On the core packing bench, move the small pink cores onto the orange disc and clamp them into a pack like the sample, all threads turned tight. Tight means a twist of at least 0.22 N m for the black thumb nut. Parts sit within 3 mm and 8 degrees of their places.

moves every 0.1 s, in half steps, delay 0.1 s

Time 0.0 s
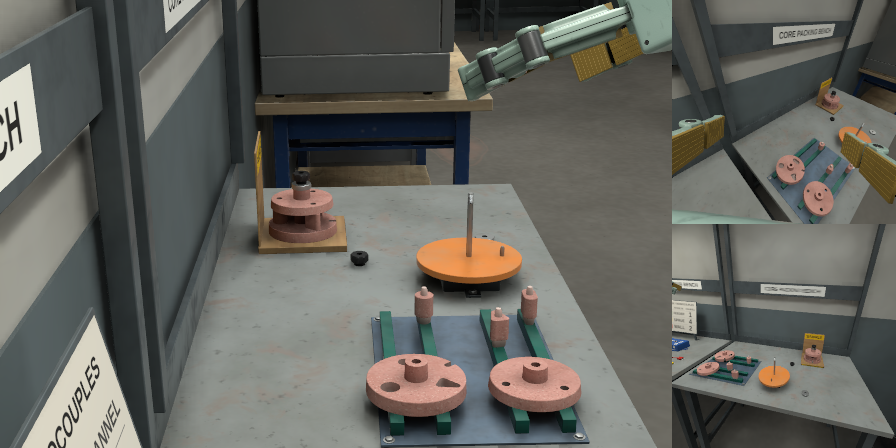C520 R546550493439549562573506568176e660409436

hold
B500497500
B500491500
B500482500
B500472500
B500464500
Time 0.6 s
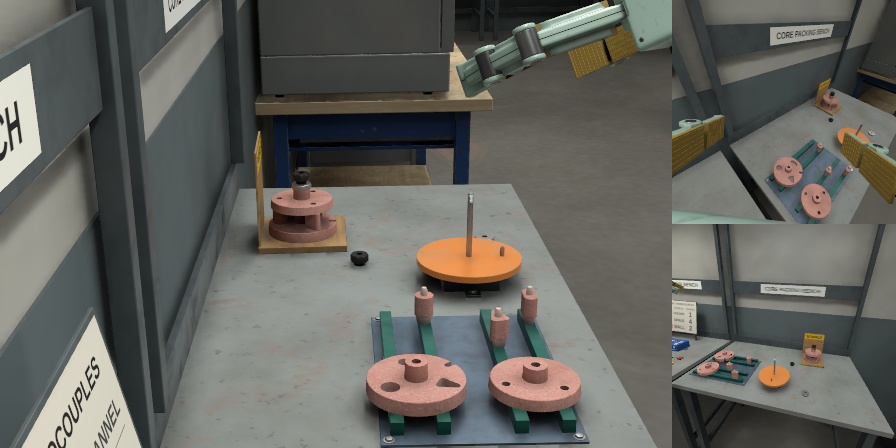C520 R546550498439548562573506568176e659409440

B500456500
B500450500
B500444501
B500440501
B500437501
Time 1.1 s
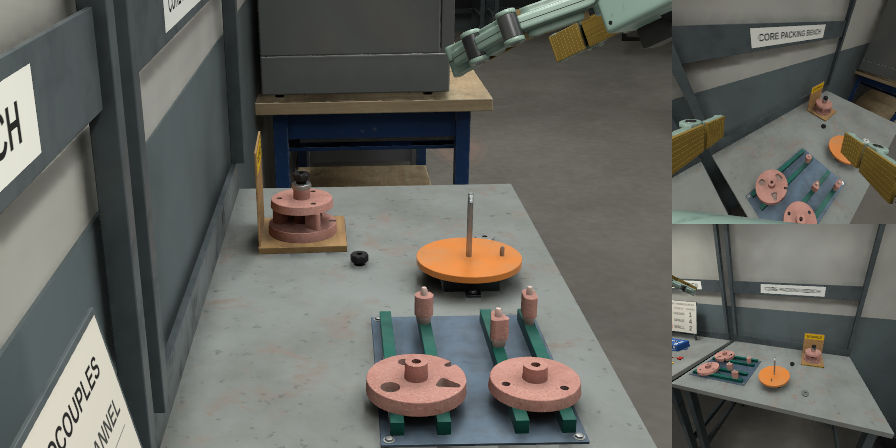C520 R546550528438549562573506568176e659409471

B499436500
B499435500
B500436500
B500438500
B500441500
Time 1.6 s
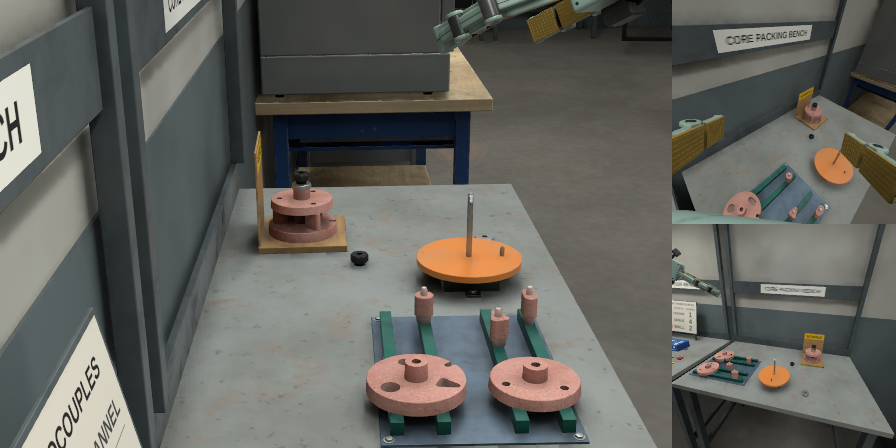C520 R546551563438549562573506568176e659409506

B500446501
B500453501
B500460500
B499467500
B499475500
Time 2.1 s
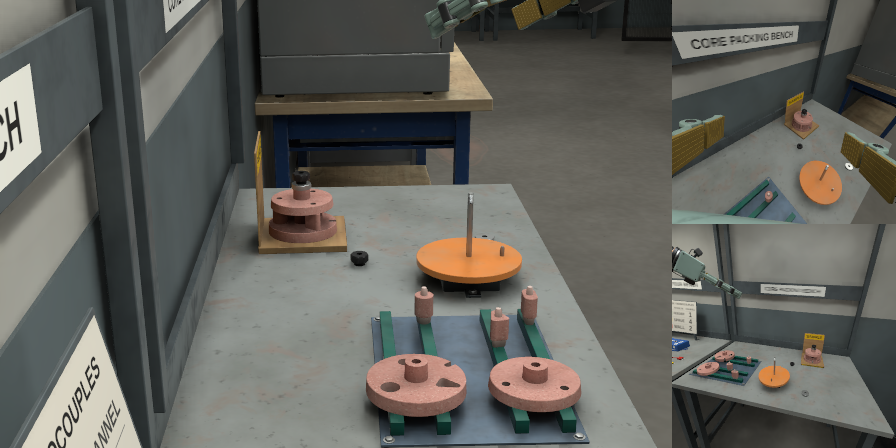C520 R546551587438549562573506568176e660409531

B500484500
B501493500
hold
hold
hold
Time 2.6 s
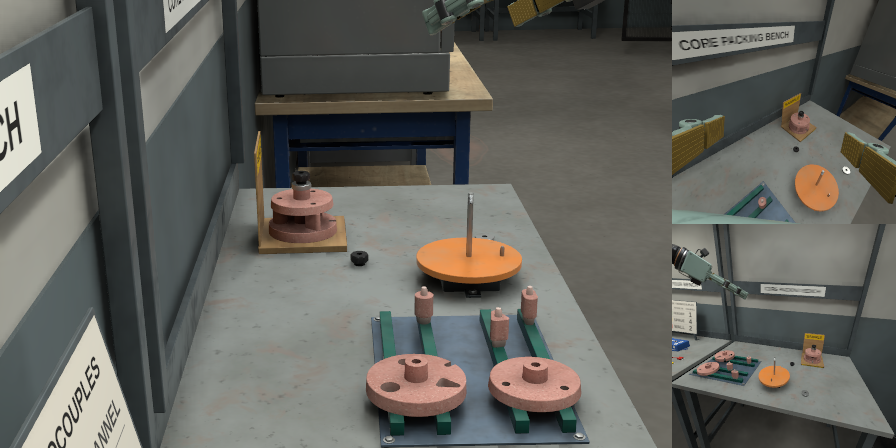C520 R546550591438549562573506568176e659409535

hold
R492518482498496497460
R485538462498492492460
R480562449497490488460
R477580444495488484460
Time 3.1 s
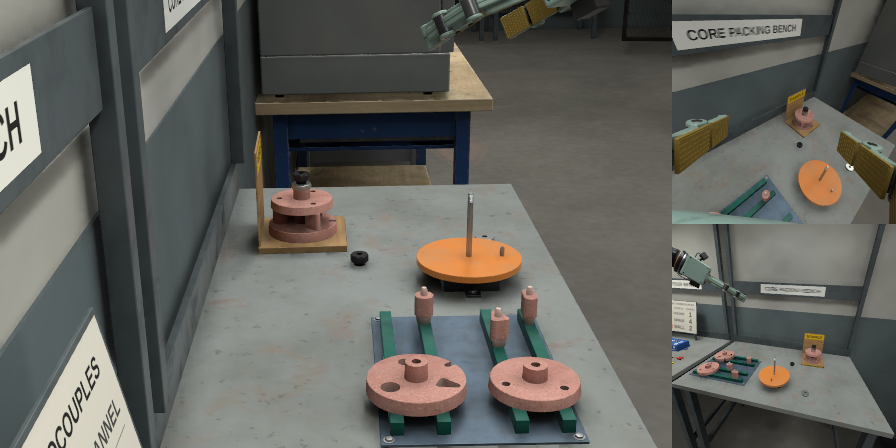C520 R543556586438552559571504571160e657410534

R477586444493486481460
R478588446492486479460
R480590447491486480460
R480590447489484481464
R480590449489484481500
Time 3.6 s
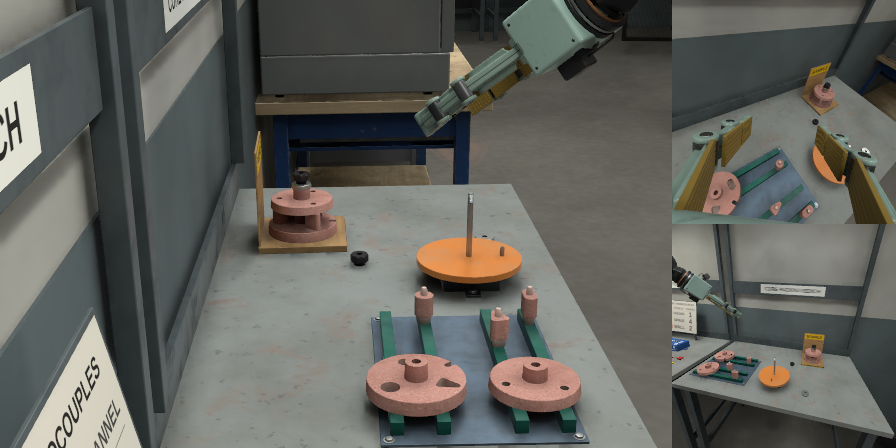C520 R537583569443566548561495579091e637421529

R480588449489484481500
R480590449487484482500
R480590449486484485500
R481590451487484489500
R480590449488482491500
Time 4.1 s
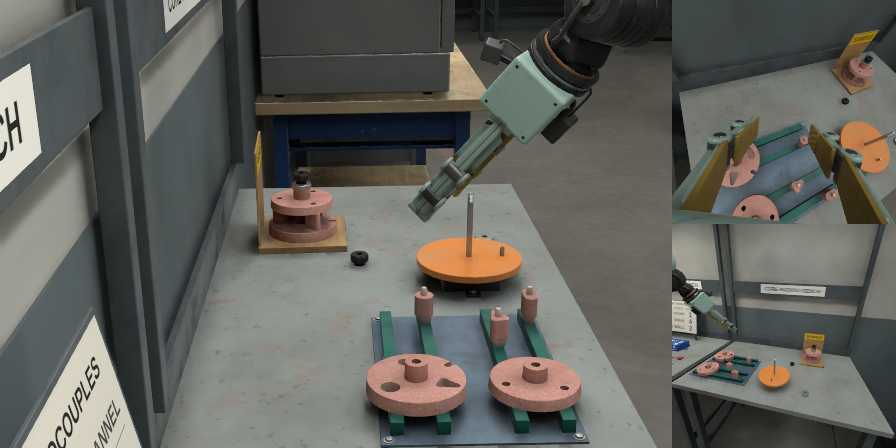C520 R532605557448577537551493586084e624430527

R480588449487484494500
R480590449488484495500
R479590448491484496500
R480586449492486498500
R483576455493488500500
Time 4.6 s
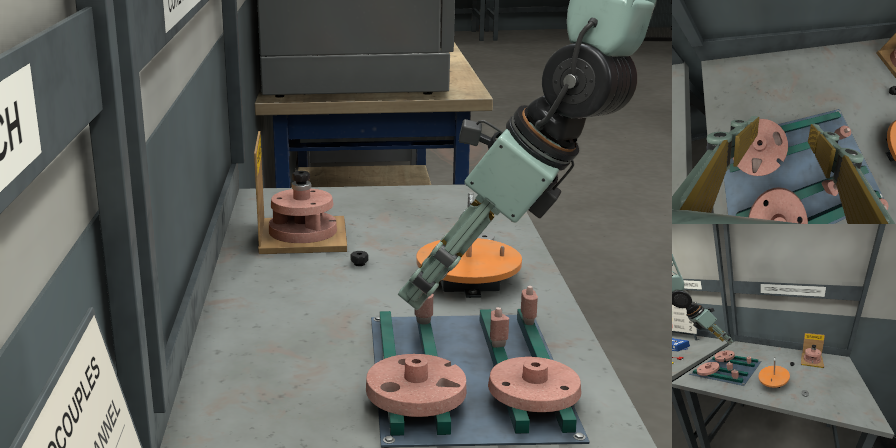C520 R527630543449582525539497592084e607446525

R485564462493490500500
R486544471494492501500
R491528480
R497512490
R499502498498498501500
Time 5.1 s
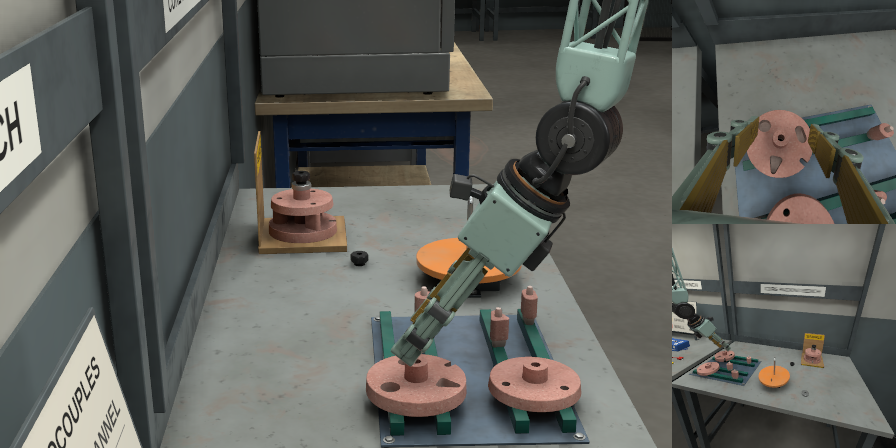C520 R524644535448583519533500594084e597459521

hold
hold
R497516499497498499468
R499532498
R498540501
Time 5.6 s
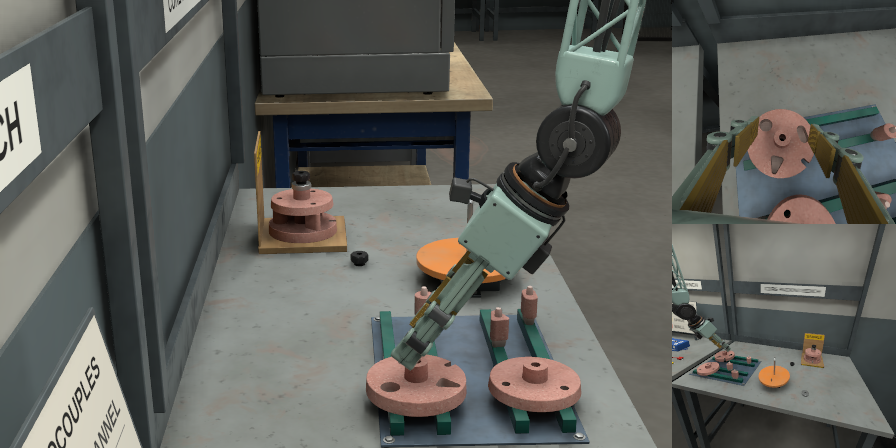C520 R524646535448583517532501595082e596459522

R500534500
R500522500
R500516500
hold
hold
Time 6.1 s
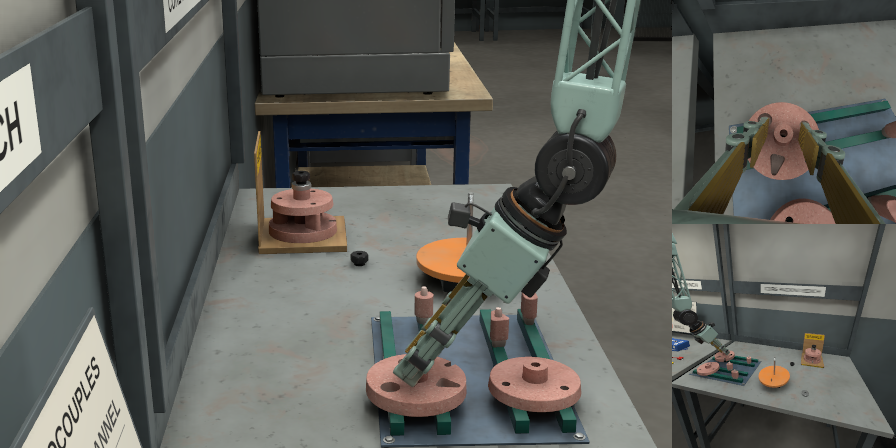C520 R523653535448583517532501595052e591466522

hold
R500500500500500500468
hold
hold
hold
hold
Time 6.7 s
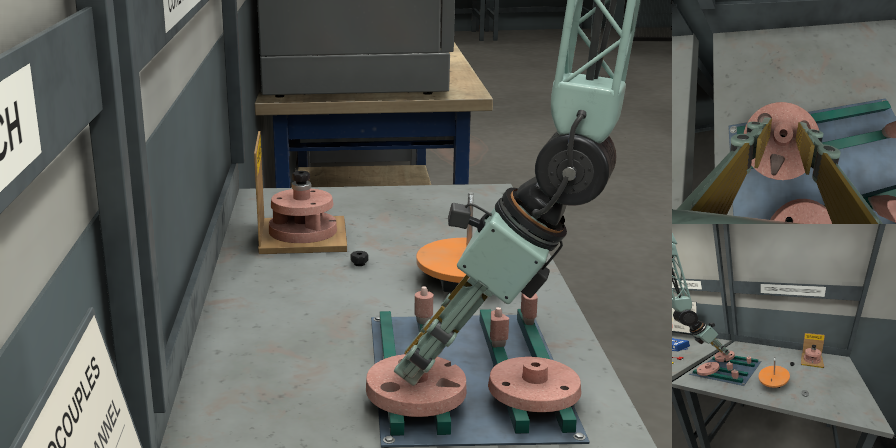C520 R523653535447583517532501595031e591466522

hold
hold
hold
R504480511500502500500
R510460529502506499500
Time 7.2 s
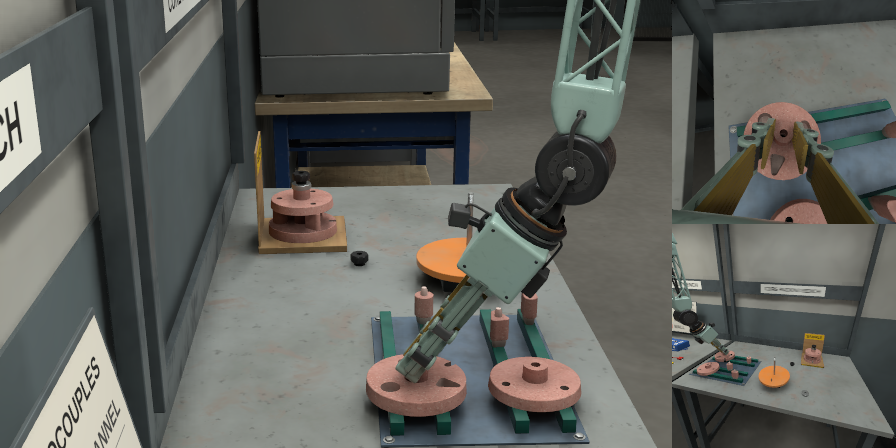C520 R524652536447583517532501595030e592465523

R518444554501508497500
R523442575500512496500
R525446587500514496500
R526448589502514496500
R527454591503516498500
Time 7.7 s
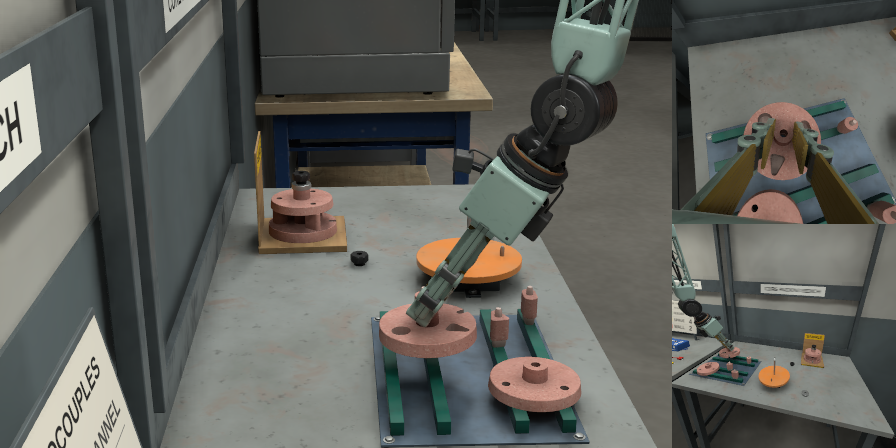C520 R529637555452585522542500591030e602452535

R527458591503518498500
R528458592502518499500
R528462592502516499500
R529462594502516499500
R529464594503518501500
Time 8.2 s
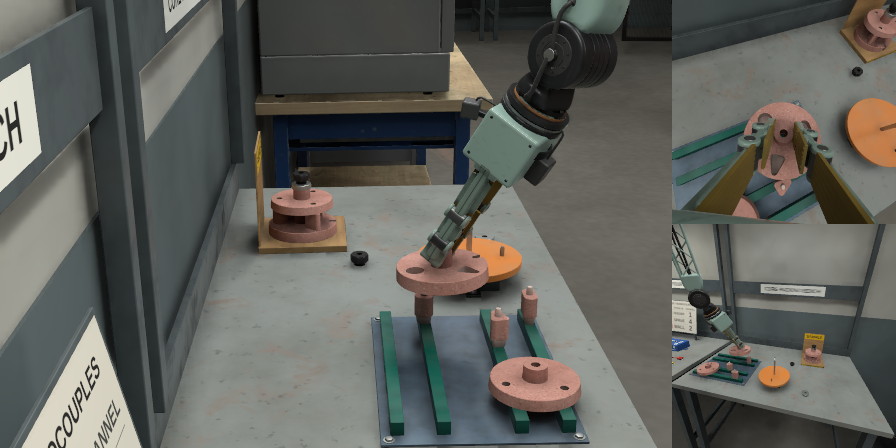C520 R536628578457586528553499585030e610444547

R529466594503518501500
R529468594503518501500
R529470597503518501500
R529472597504518502500
R529474597505518504500
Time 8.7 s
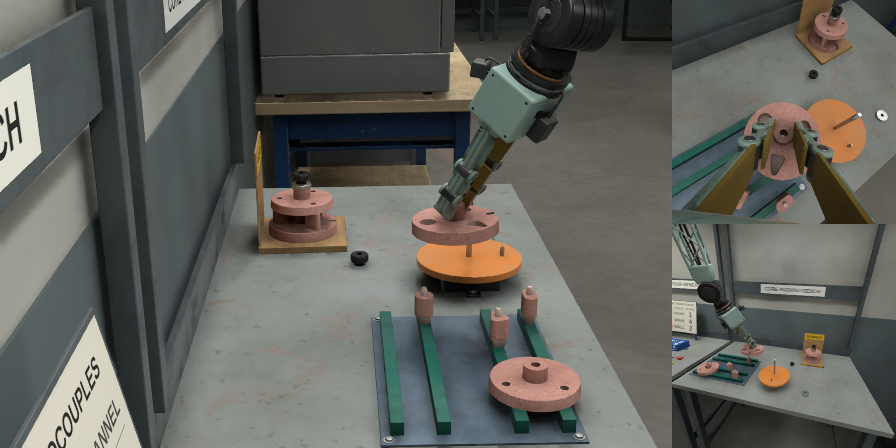C520 R544619606461585535567500574030e620437563

R530476596505518504500
R530480596504518502500
R529484597503518501500
R525492587503516501500
R522500573504512502500
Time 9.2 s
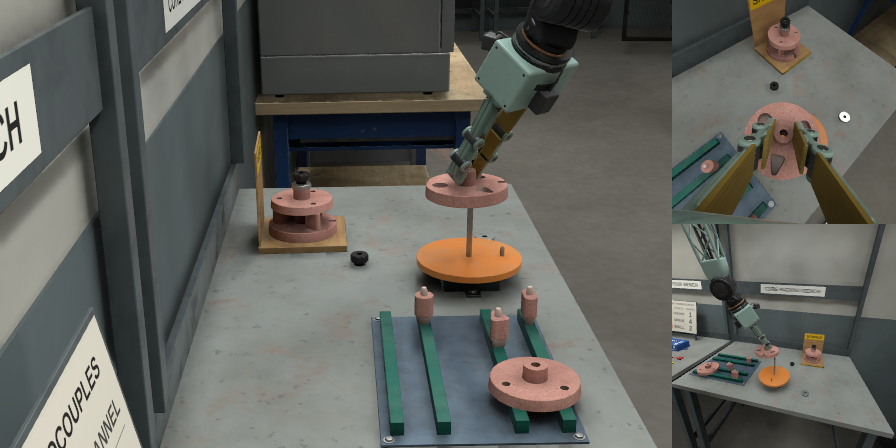C520 R551614629465584541577501564030e626436573

R515504549504508502500
R510506529503506501500
R505504513
hold
hold
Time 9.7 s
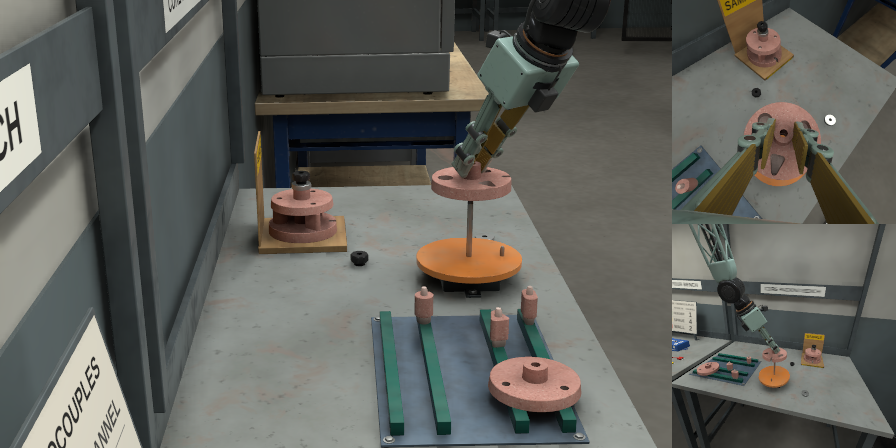C520 R554616639467583544580501560030e627438580

hold
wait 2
R501500502
R501502502501500502500
R501504502
R500506500
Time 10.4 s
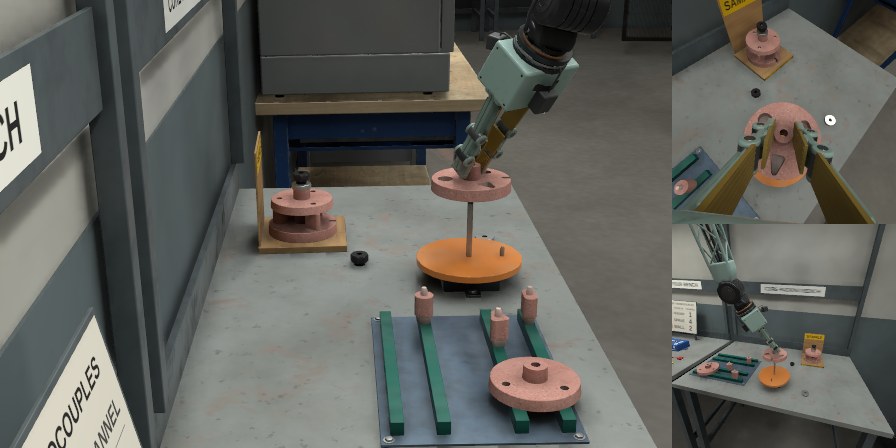C520 R554617640466583544580501560030e626438580

R500508500
R500508500
R502508499
R501508497
R499506498
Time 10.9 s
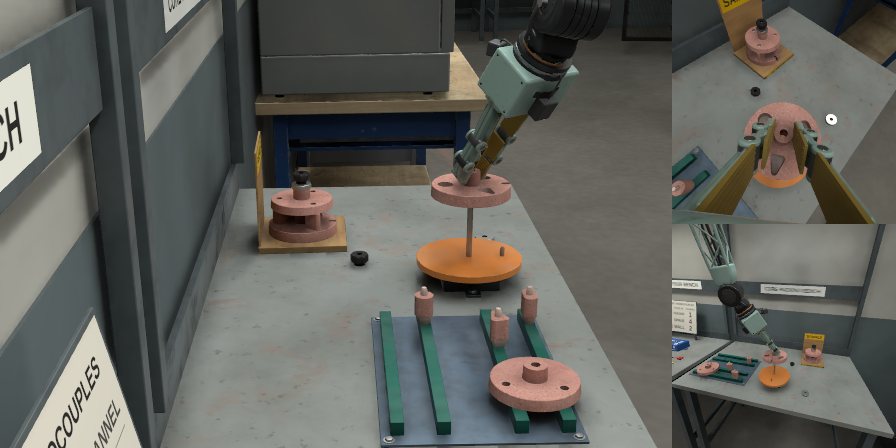C520 R554620640466583544580501560030e624441581

hold
hold
hold
R502518499498500501500
R502540499
R500560500
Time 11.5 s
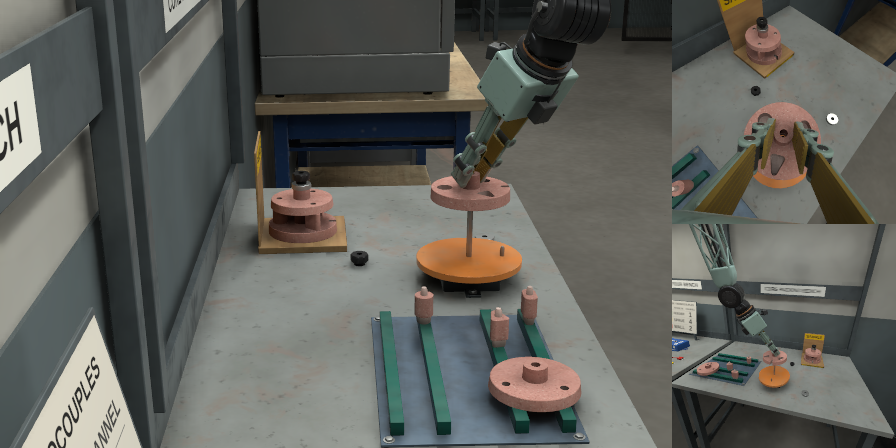C520 R555621639466583544580501560030e623442582

R502568499
R502566499
R501558497
R501542497
R500530500
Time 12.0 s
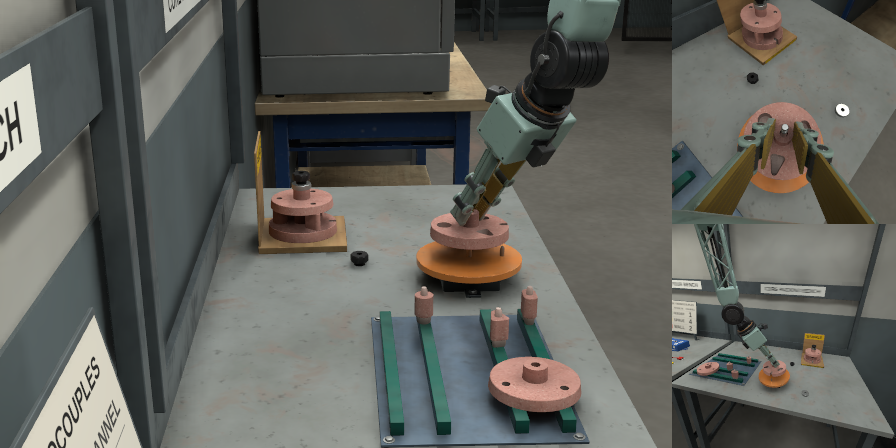C520 R554640639466583544580501560030e611457588

R502520499
R502514499
R502512499
R500512500
R500510500
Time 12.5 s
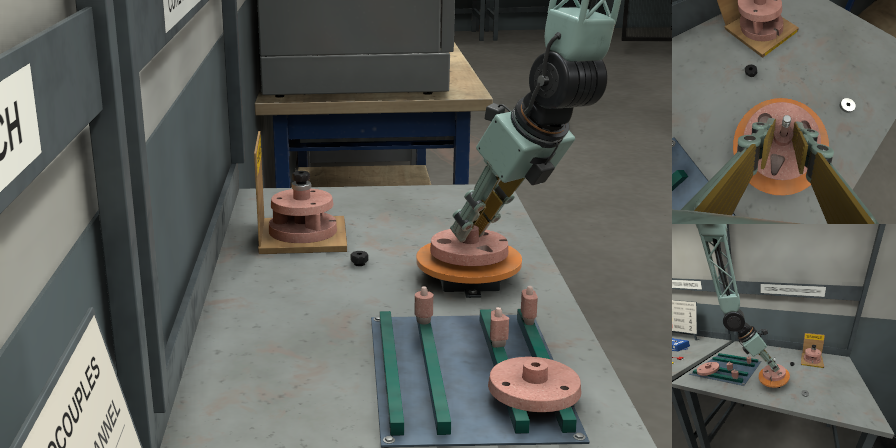C520 R554645639466583544580502560030e609460590

R500506500
hold
hold
R500500500500500500518
hold
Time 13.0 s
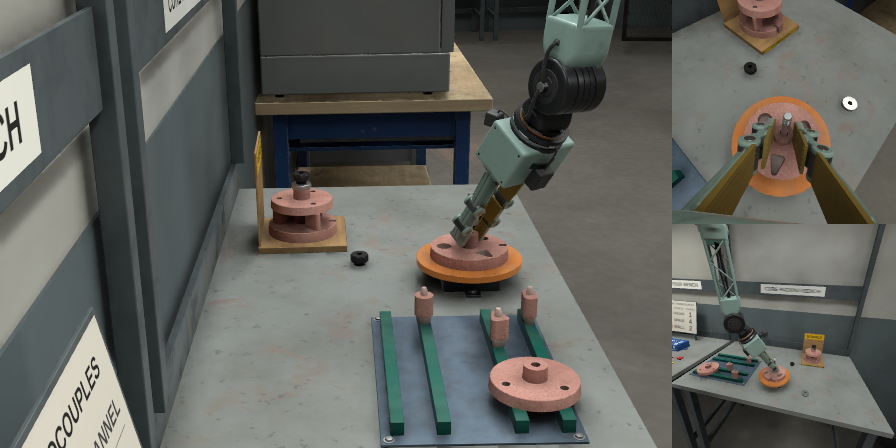C520 R554647640466583544580501560030e608462590

hold
hold
hold
hold
hold
hold
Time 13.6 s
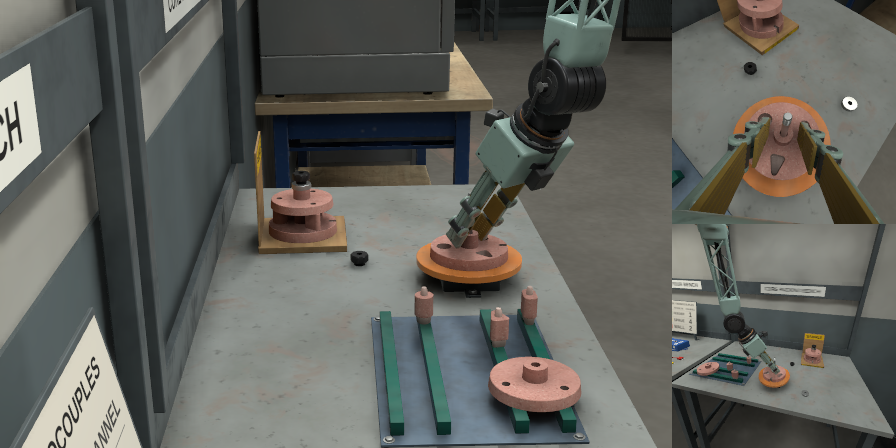C520 R554647640466583544580501560048e608462590

R500474500
R500446500
R499420494500502500500
R496414489500506500500
R491416480502510499500
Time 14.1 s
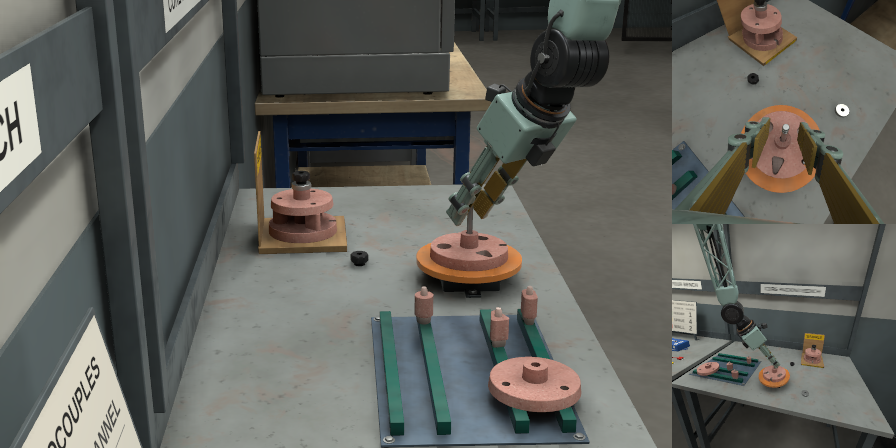C520 R554634639466583544581502559048e613454587

R487426470502512499500
R480442458503512498500
R474454448503512498500
R465470432504514500500
R462492420504516500536
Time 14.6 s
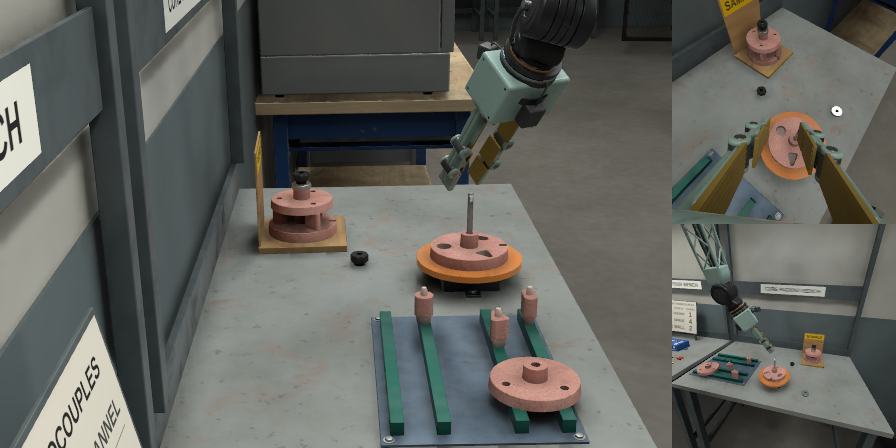C520 R549617628471582549586501550048e620441572

R458514413506518499500
R459528415503520498500
R460542417502522499500
R462548420500522500500
R462554423497520499500
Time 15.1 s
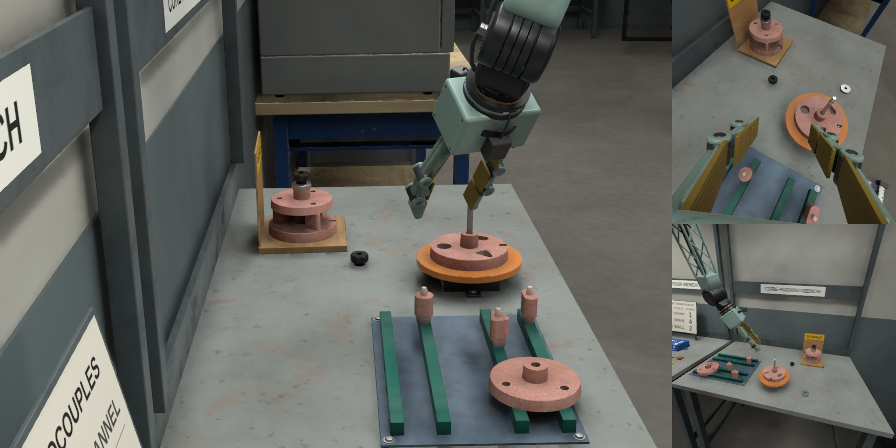C520 R538625603482581556595499531084e604450548

R465558428496518500500
R471556438496514500500
R477550449496510500500
R484536465497506502500
R491524480497502502500
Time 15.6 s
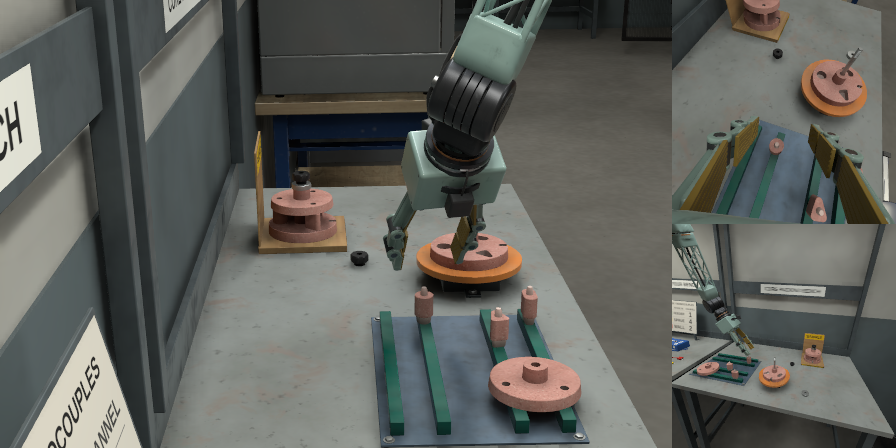C520 R531638588491582556598499518084e594462538

R495510491
R499504498
hold
hold
R498514501498502501465
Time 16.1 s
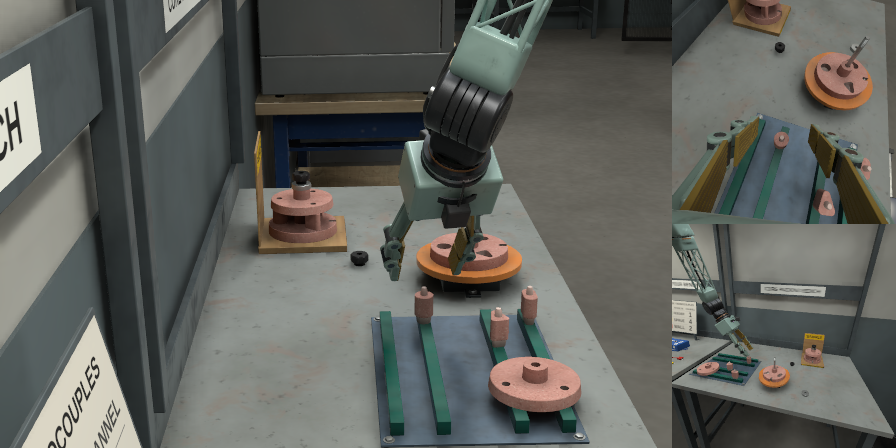C520 R530640586490583555598500518084e592465537

R498528501
R498542501
R500546500501500502500
R500540500
R500528500
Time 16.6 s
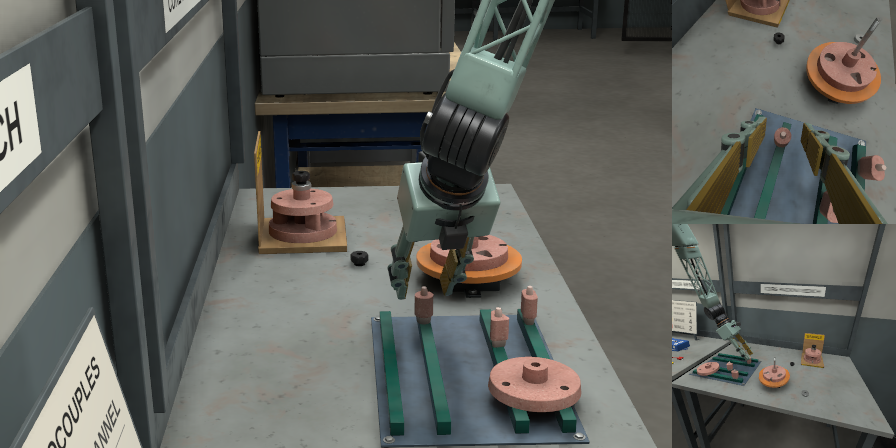C520 R530650587490583555599500517049e587473537

R502516499498500501500
R500512500
R498506501
R500500500
R500498500500500500468
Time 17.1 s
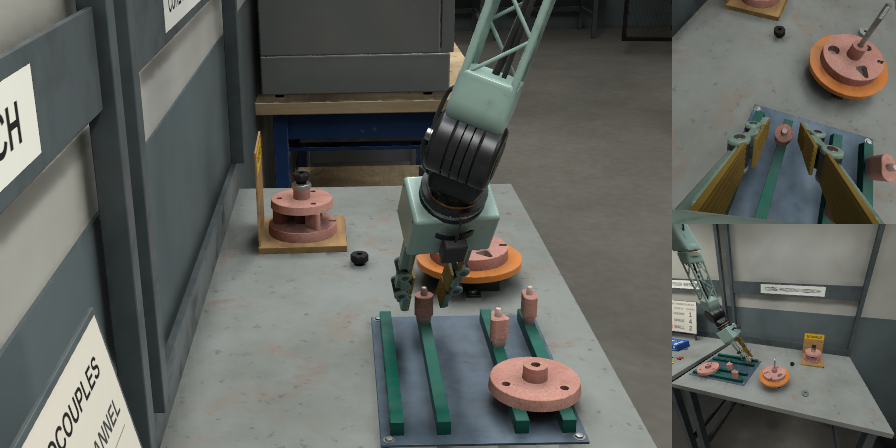C520 R530653587490583555599501517049e586475538

R500500500
hold
hold
hold
hold
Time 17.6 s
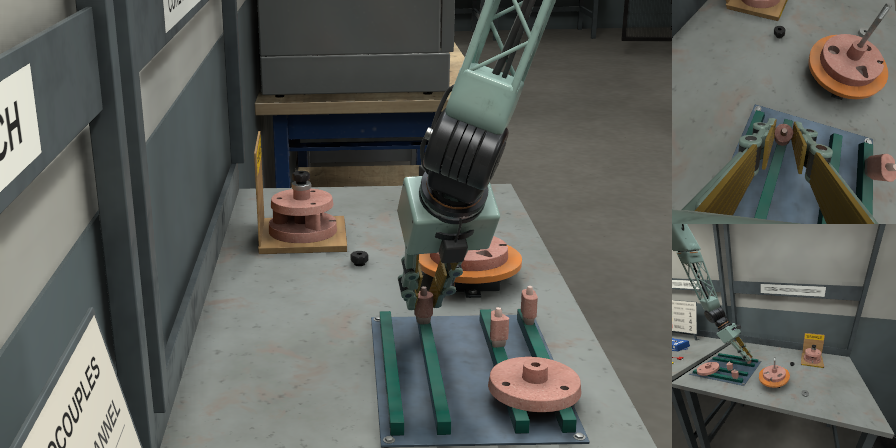C520 R530653586490583555599501517027e586475538

hold
hold
R500488500499506503500
R501478502496514505500
R502476503492522507500
R501482506490530511500
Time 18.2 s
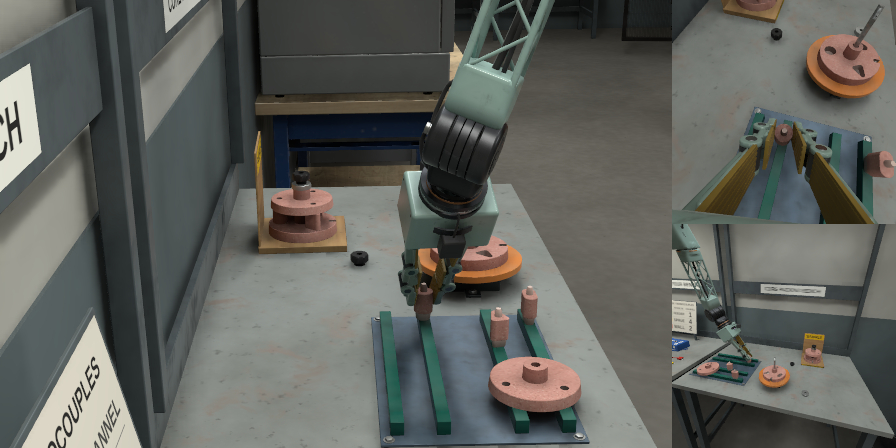C520 R530650587491583554599503512027e587473538

R501484506488534512500
R503482505488534512500
R502484508490532511500
R502486508490532511500
R502486508488534512500
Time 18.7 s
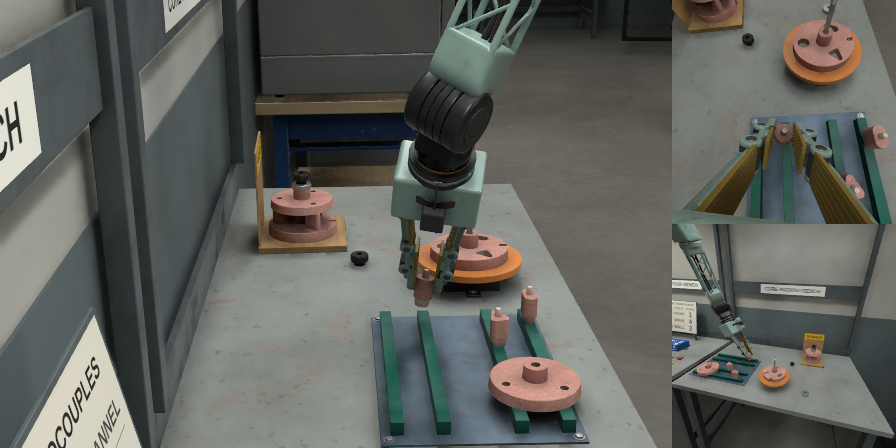C520 R530645588498588547597514478027e590468544

R502484508488534512500
R503484510487534510500
R502486511487534510500
R503488512487532510500
R504488511489532509500
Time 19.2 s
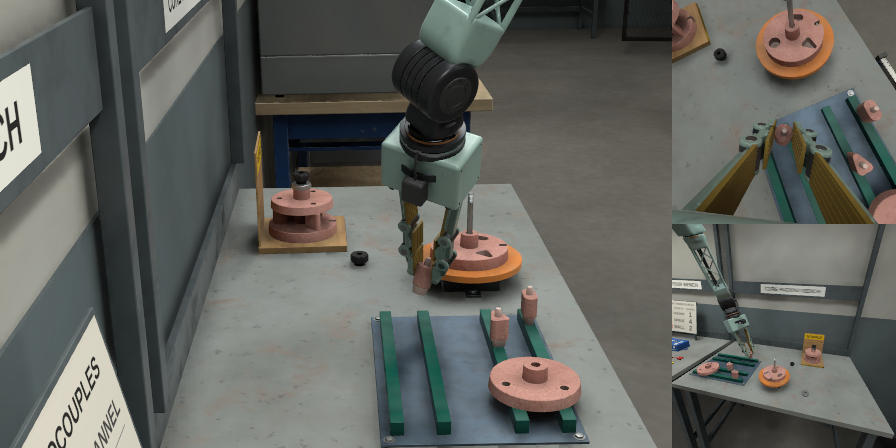C520 R531641591502592538584519449027e593465549

R504488511488534512500
R504488511488534512500
R504488514487534510500
R503490512489534509500
R503490512489534509500
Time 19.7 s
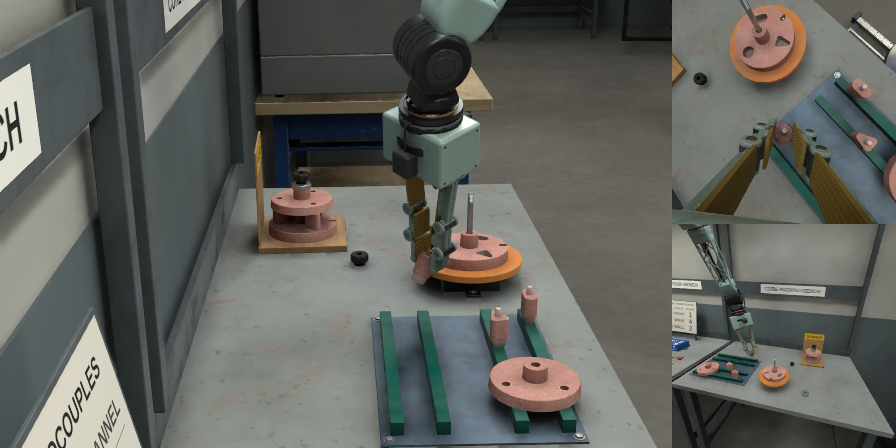C520 R532638594503596528562520424027e597461557

R504492514489534509500
R504490514486534508500
R504492514486532508500
R504492514489534509500
R505492516489534509500
